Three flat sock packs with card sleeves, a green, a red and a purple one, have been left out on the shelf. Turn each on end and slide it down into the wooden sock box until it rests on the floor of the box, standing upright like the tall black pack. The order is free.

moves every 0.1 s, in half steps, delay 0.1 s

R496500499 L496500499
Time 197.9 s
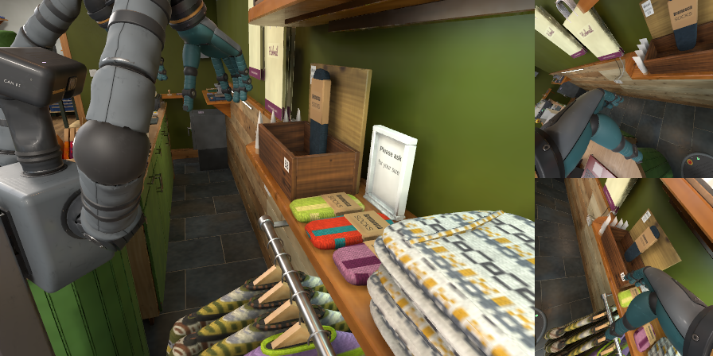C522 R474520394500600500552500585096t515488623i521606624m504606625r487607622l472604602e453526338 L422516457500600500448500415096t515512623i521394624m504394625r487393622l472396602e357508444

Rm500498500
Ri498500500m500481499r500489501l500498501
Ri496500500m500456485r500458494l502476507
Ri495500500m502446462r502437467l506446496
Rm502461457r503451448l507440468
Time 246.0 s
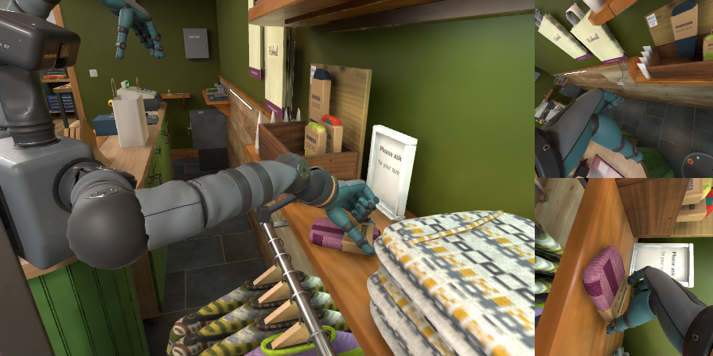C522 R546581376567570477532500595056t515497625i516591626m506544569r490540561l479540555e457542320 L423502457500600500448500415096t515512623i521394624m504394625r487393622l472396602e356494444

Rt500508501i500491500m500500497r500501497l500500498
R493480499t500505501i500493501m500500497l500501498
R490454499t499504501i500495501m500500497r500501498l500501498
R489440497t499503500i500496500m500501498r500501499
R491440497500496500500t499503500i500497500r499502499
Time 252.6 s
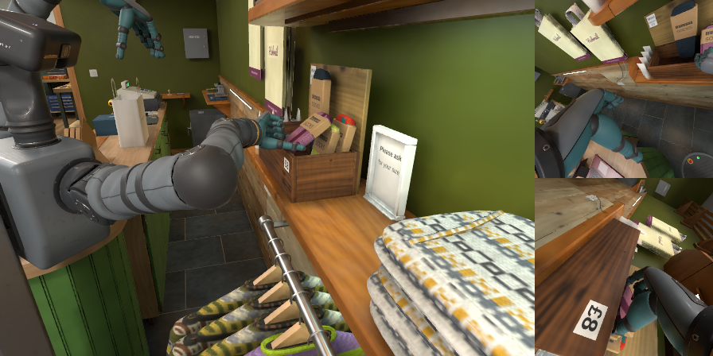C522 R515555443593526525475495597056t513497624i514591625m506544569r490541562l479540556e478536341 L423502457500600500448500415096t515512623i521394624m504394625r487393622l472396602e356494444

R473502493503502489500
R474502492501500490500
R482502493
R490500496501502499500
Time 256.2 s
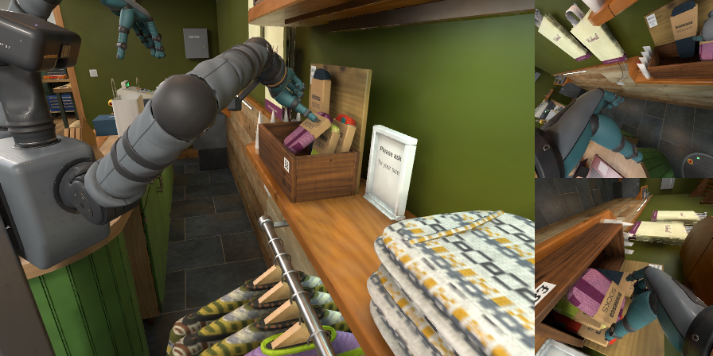C522 R523536444572567517476500597072t515488623i515606624m506544574r490540566l478540559e471516352 L423502457500600500448500415096t515512623i521394624m504394625r487393622l472396602e357494444

R509490503
hold
hold
R497500497500500500500
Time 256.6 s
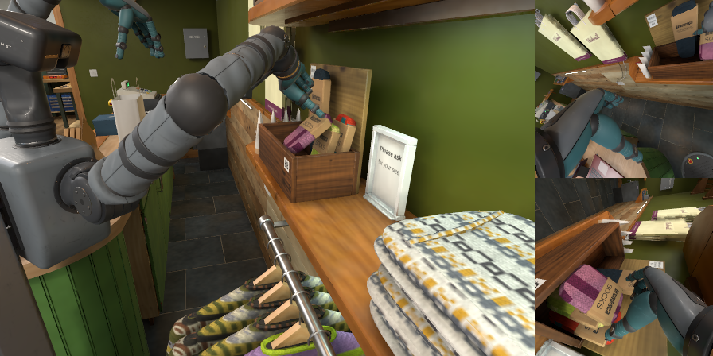C522 R526535445568571517476500597072t515488623i515606624m506544574r490540566l478540559e474516357 L422501457500600500448500415096t515512623i521394624m504394625r487393622l472396602e356494444

hold
hold
hold
hold
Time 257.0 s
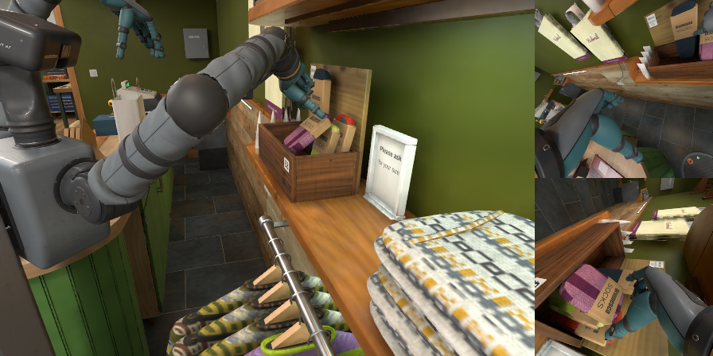C522 R526535445568571517475500597072t515488623i515606624m506544574r490540566l478540559e474517357 L423502457500600500448500415096t515512623i521394624m504394625r487393622l472396602e356494444

hold
hold
hold
hold
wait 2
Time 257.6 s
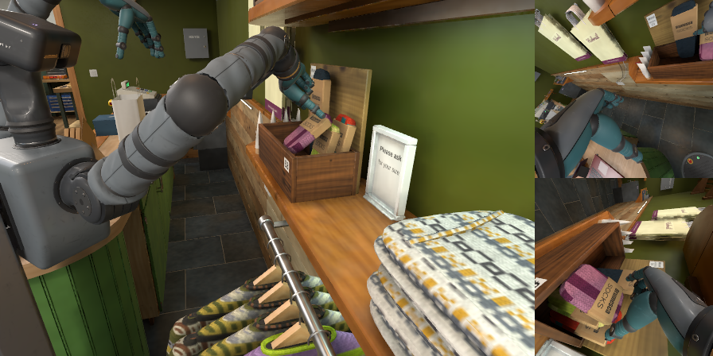C522 R526535445568571517476500597072t515488623i515606624m506544574r490540566l478540559e474517357 L423502457500600500448500415096t515512623i521394624m504394625r487393622l472396602e356494444

R496498499
hold
R497500500
R504506501
R510514501
R511516503
R511516503
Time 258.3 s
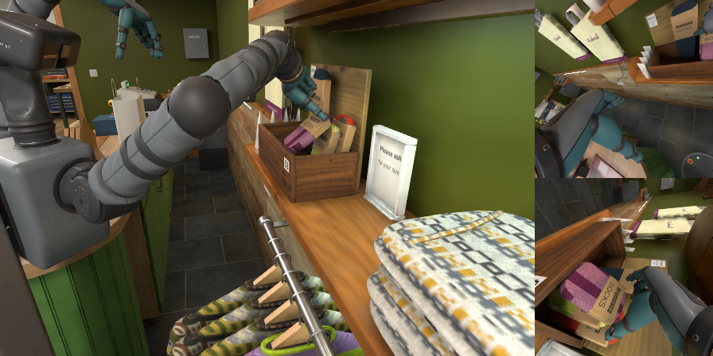C522 R528537446568571517476500597072t515488623i515606624m506544574r490540566l478540559e475517357 L422502457500600500448500415096t515512623i521394624m504394625r487393622l472396602e356494444

R511514503501500499500
R509514503
R504508501
hold
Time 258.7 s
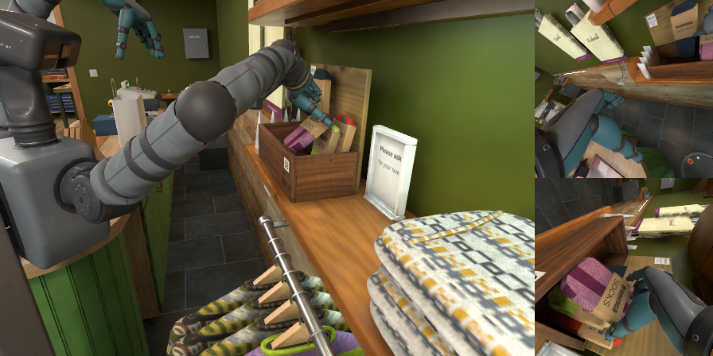C522 R531540446568571517476500597072t515488623i515606624m506544574r490540566l478540559e477519358 L423502457500600500448500415096t515512623i521394624m504394625r487393622l472396602e356494444

hold
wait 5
Rt500505502i500494502
Rt500510502i500490502
Ri500492501
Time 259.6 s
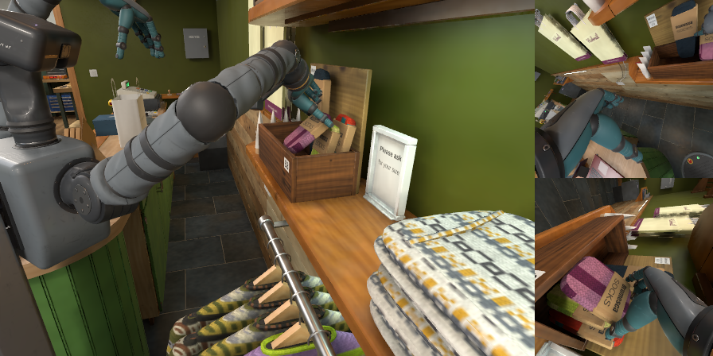C522 R531540447569571518476500597068t515490624i516602625m506544574r490540566l478540559e477519358 L423502457500600500448500415096t515512623i521394624m504394625r487393622l472396602e356494444

Ri500495500
Rt500502501i500498501
Rt500506501i500494502m500500498r500501498l501500498
Rt500511502i500489502m500500497r500500497
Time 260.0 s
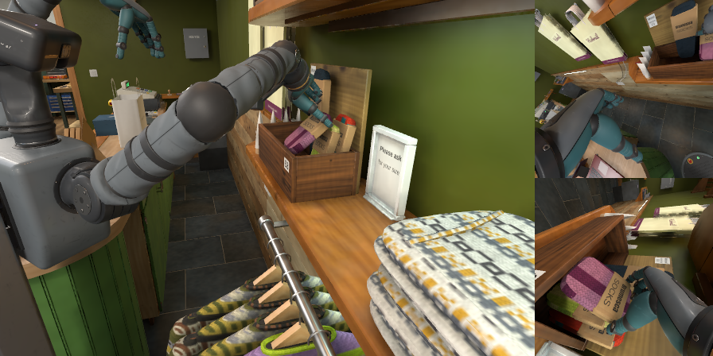C522 R532541446568571518476500597060t516495625i515597626m506544574r490540566l478540559e477519358 L423502457500600500448500415096t515512623i521394624m504394625r487393622l472396602e356494444

Rm500500497r500500497l501500497
Ri500490501m500500497r500500497
Rt499510501m500500497r500500497l500500498
Rm500500497r500500497l500500498
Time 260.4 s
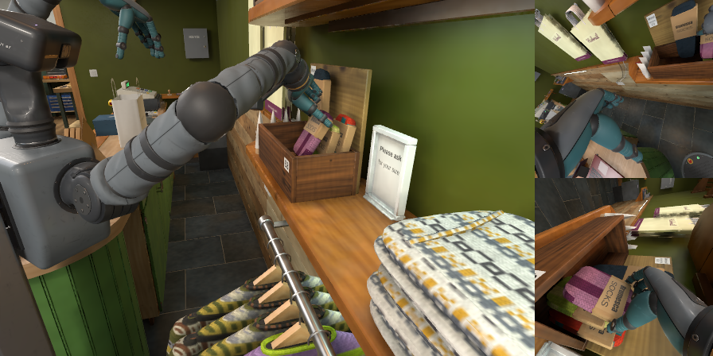C522 R531541447569571517476500597056t516498625i515594626m506544570r490540562l479540556e477519358 L423502457500600500448500415096t515512623i521394624m504394625r487393622l472396602e356494444

Rt500508501m500500497r500500497l500500498
R494494500501502493500t500505501i500495501m500500497l500501498
R493486499504502484500t500503501i500496501m500500497r499501498l500501498
R487484496505502477500t500503500i500497500l500501498
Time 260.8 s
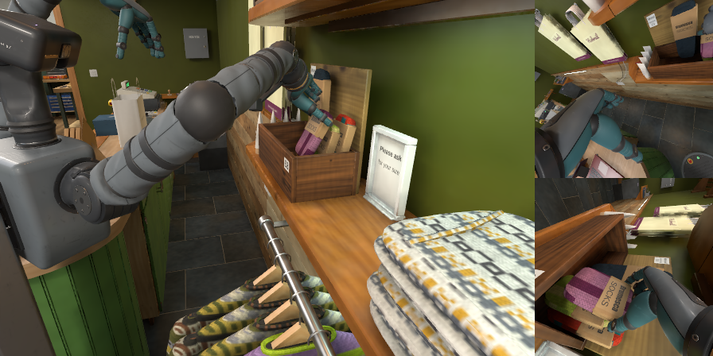C522 R531540447571568517476500597055t515499626i515594626m506544566r491540558l479540553e476519358 L423502457500600500448500415096t515512623i521394624m504394625r487393622l472396602e356494444

R479490493507502473500t501502500i500498500m500501499r500502499
R470494493507500470500
R465500493507500470500t500502500m500500501r500501501l500500501
R472502495505500480500e473480485
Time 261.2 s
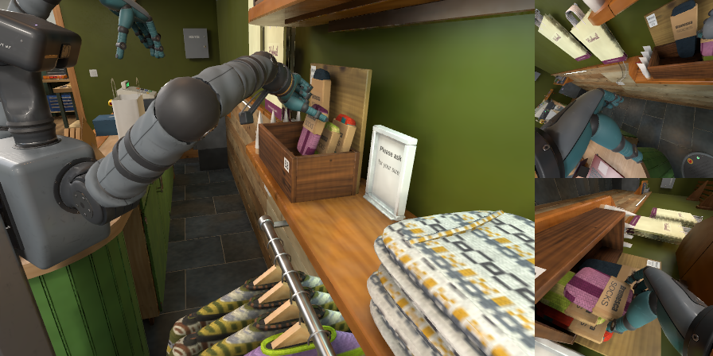C522 R528537446584551520477500597055t516499625i515594626m506545565r490542557l478541552e472517352 L422501457500600500448500415096t515512623i521394624m504394625r487393622l472396602e356494444

R484502499m500500502r500500502
R494500500l501499501
hold
hold
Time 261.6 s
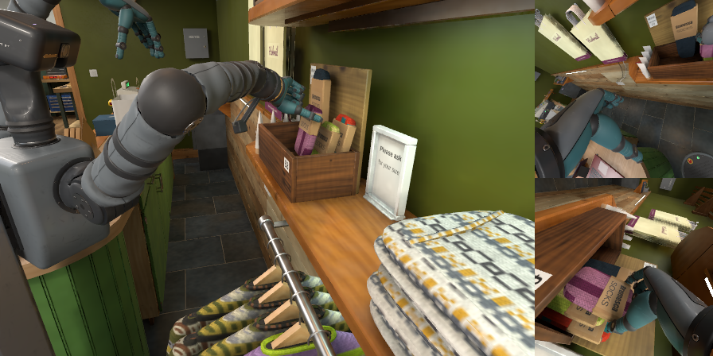C522 R525538445587545521477499597056t516499625i515594626m506544567r490542559l479540553e468514350 L422502457500600500448500415096t515512623i521394624m504394625r487393622l472396602e356494444

Rt499502500m500499501l500500501
R494498497r500499501
R494498497
hold
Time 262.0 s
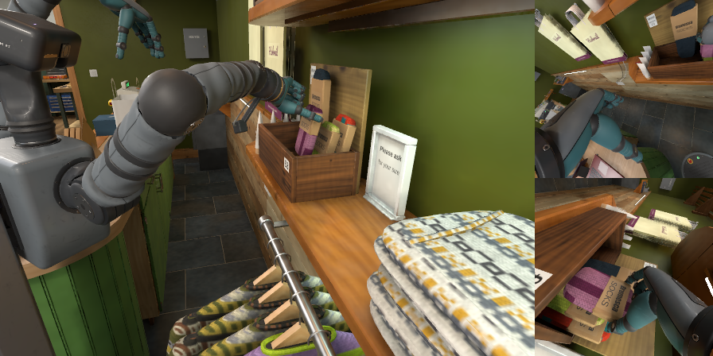C522 R525538445587545521477499597055t515498625i515594626m506544567r490541560l479540554e468514349 L422502457500600500448500415096t515512623i521394624m504394625r487393622l472396602e356494444

hold
R490516496500500494500
R483534492501500487500
R479540493503498486500
R480542495503498486500
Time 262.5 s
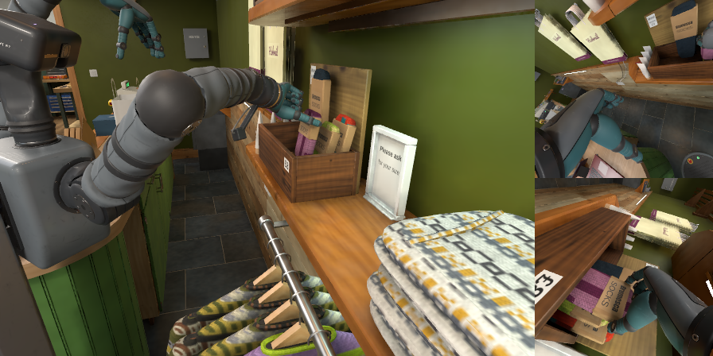C522 R524541444589541521477500597056t515498625i515594626m506544568r490541560l479540555e468515348 L423502457500600500448500415096t515512623i521394624m504394625r487393622l472396602e356494444

R480542495503500486500
R483538494501500487500
R486530497501500490500
R490524499
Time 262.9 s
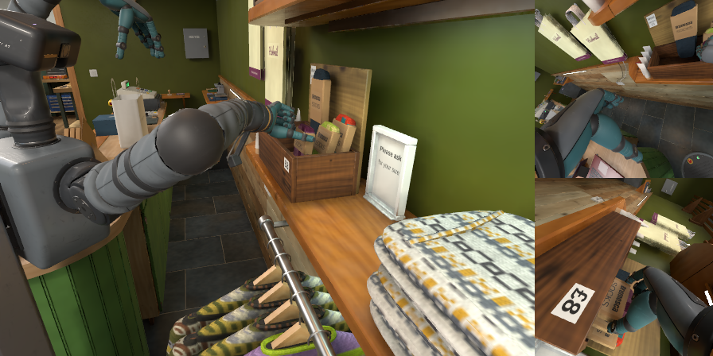C522 R521550443592532522476500597056t515498625i515594626m506544568r490541560l479540555e475527344 L423502457500600500448500415096t515512623i521394624m504394625r487393622l472396602e356494444

R493522499
R493518499
R487510496
R482502493
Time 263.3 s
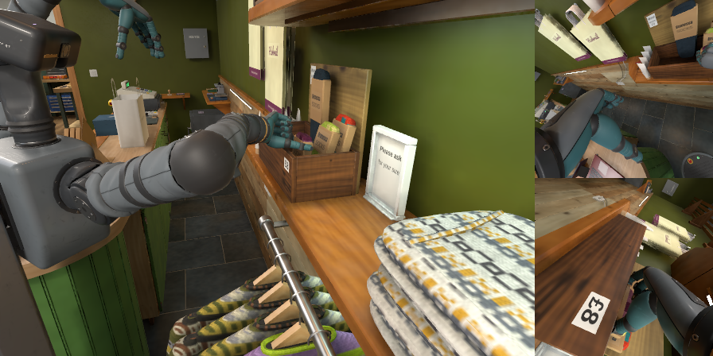C522 R520555443593530522476500597056t515498625i515594626m506544568r490541560l479540555e478532343 L422502457500600500448500415096t515512623i521394624m504394625r487393622l472396602e356494444

R484500496t501503501
hold
hold
hold
